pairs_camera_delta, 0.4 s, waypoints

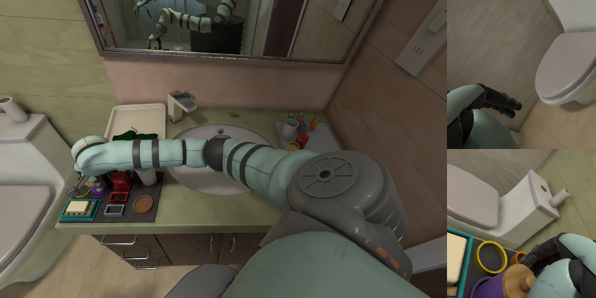R -391 98 589, -9 67 74, -85 -43 29, 36, tips 13 14 104, 17 63 106, 4 62 105. L -516 335 277, -7 66 75, 97 23 -11, 81, tips 13 10 103, 18 -89 104, 3 -90 105. Base. Head -46 45. Camera 601, 7 -66 -75

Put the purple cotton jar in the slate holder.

R: position x=-2 y=+7 z=+7 grip=-15 thumb thumb_x=+1 thumb_y=+11 thumb_z=-2 index index_x=+0 index_y=-8 index_z=-1 middle middle_x=+0 middle_y=-4 middle_z=-1 | L: position x=+0 y=+0 z=+0 rotation rx=+0.0 ry=+0.6 rz=+0.0 | base forward=+0 left=+0 turn_left=+0.0
